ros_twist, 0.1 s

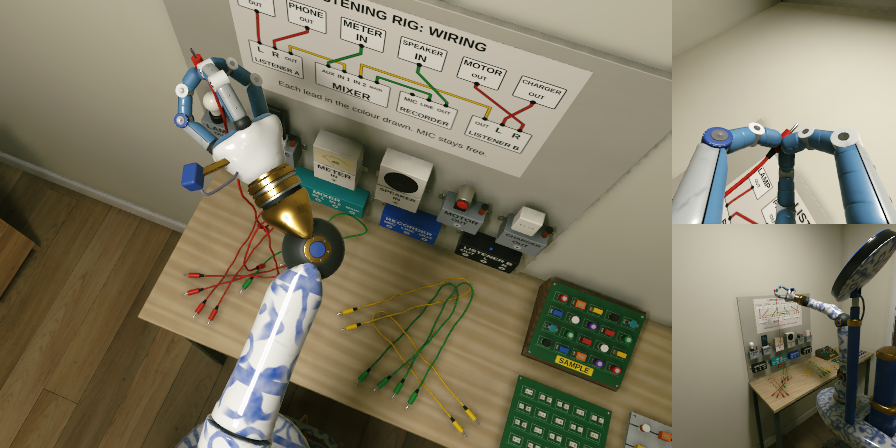R 524 194 753, 51 78 37, 62 -63 47, 5, tips 0 -12 133, 5 3 127, -10 9 132. Base. Camera 199 -103 1282, 35 13 -93, 38 -92 1

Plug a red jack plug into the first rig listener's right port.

twist: {linear: {x: 0.000, y: 0.000, z: 0.000}, angular: {x: 0.00, y: 0.00, z: 0.00}}
gripper: {position: 0.000}
thumb: {thumb_x: 0.000, thumb_y: 0.000, thumb_z: 0.000}
index: {index_x: 0.000, index_y: 0.000, index_z: 0.000}
middle: {middle_x: 0.000, middle_y: -0.010, middle_z: 0.000}
cmd_vel: {linear: {x: 0.000, y: 0.000}, angular: {z: 0.00}}
